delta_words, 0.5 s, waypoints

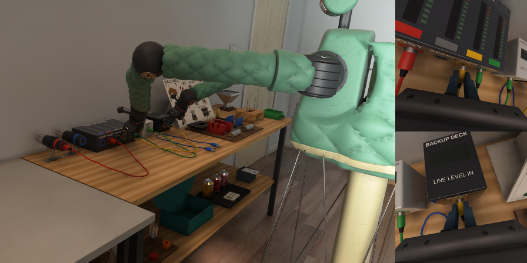R -114 557 2033, -47 83 30, 53 0 85, 13. L -279 560 1752, -28 83 49, 49 -31 81, 14. Camera 607, 3 28 96, 100 -9 0

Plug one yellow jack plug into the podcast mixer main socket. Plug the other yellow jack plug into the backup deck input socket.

R right 2 down 2 near 2 tipright 1 close 13 L left 11 away 7 tipaway 0 close 14
